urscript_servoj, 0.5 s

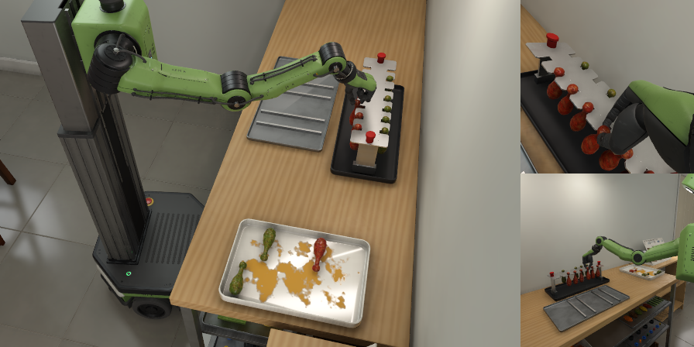R joints 63 -14 50 -77 -2, 741 13 154, -1 8 -100, 97 24 1, 4, tips 15 33 124, 16 59 125, 7 45 62, -10 43 56. Torso joints 699. Base. Camera 541 -1243 1200, -5 67 -74, 100 7 -1
servoj([1.1002, -0.2358, 0.8770, -1.3357, -0.0403])
rq_move(244)
set_thumb([0.015, 0.033, 0.124])
set_index([0.016, 0.059, 0.125])
set_middle([0.007, 0.045, 0.062])
set_ring([-0.010, 0.043, 0.056])
set_torso([0.699])
set_base([0.000, 0.000, 0.0000])

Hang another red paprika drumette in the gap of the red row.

servoj([1.1481, -0.2253, 0.7635, -1.2623, -0.0205])
rq_move(241)
set_thumb([0.015, 0.031, 0.124])
set_index([0.016, 0.061, 0.125])
set_base([0.000, 0.000, -0.0004])
